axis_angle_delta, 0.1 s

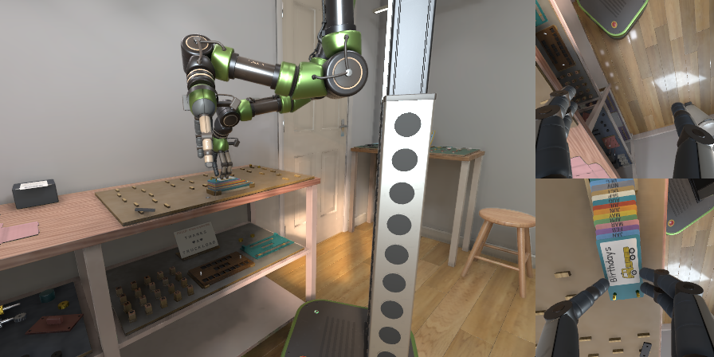R 504 21 87, 1 2 -100, -85 52 0, 41, tips 0 -30 145, 12 28 147, -12 29 147. L 321 393 213, 0 0 -100, -58 82 0, 126, tips 0 75 145, 12 -74 147, -12 -74 147. Base. Camera -19 923 295, 33 -92 -22, -94 -34 -3

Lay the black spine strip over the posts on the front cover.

right position: -1.2 -0.3 1.8; rotation: 0.45 -0.18 -0.88 9.1; gripper: 2.2; thumb: 0.0 1.1 0.0; index: 0.0 -1.1 0.0; middle: 0.0 -1.1 0.0
left position: 0.0 0.0 0.0; rotation: 1.00 0.05 -0.03 0.1
base: 0.0 0.0 0.0
